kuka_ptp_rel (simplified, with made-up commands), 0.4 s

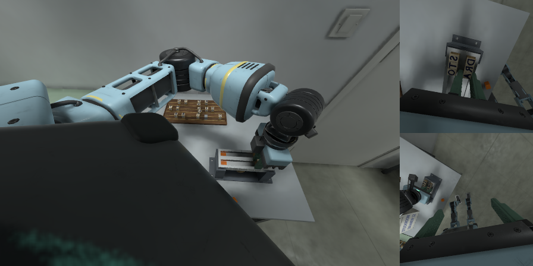R joints 147 35 -73 102 -58 115 -102, 402 -158 394, 0 0 -100, 0 -100 0, 110. L joints 115 29 -86 114 87 -93 40, 432 85 99, 0 1 -100, -70 -72 -1, 17. Torso joints 382. Base. Head 50 51. Camera 172 58 478, 41 48 -78, 76 -65 0

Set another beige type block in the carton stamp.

L: PTP_REL {A1 -0.03, A2 -0.02, A3 -0.02, A4 -0.05, A5 -0.01, A6 0.03, A7 -0.01}
L: GRIP(31.9)
